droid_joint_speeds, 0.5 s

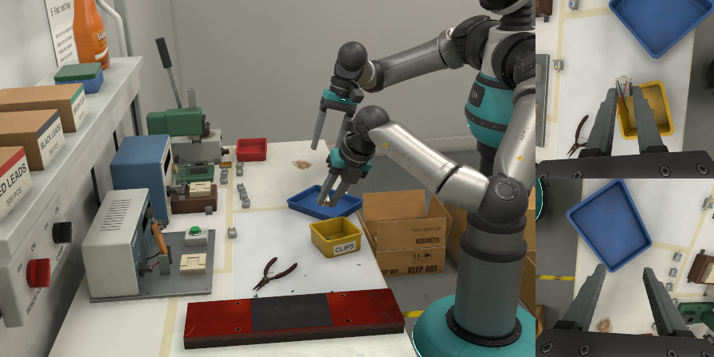R joints 59 36 -54 119 59 -106 149, 412 -89 909, 29 7 -95, 95 12 30, 50. L joints 35 41 -33 114 59 -86 142, 439 115 862, 33 -37 -87, -94 -17 -28, 20. Torso joints 190. Camera 600 1230 1411, -3 -92 -40, -100 5 -5

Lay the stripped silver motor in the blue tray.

[-0.11, 0.58, 0.21, 0.01, 0.12, 0.10, -0.45, 0.37, 0.43, -0.75, -0.58, -0.37, -0.39, -0.56, 0.36, 0.87, 0.000]
